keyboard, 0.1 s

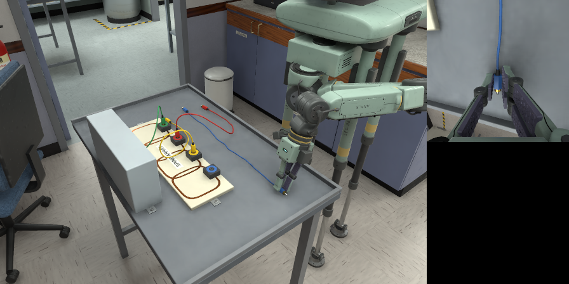R 187 669 711, -25 95 -16, 80 30 52, 12. Base. Camera 1531, -1 59 81, 100 2 0

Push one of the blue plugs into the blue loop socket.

> r5 i2 e2 l1 x12
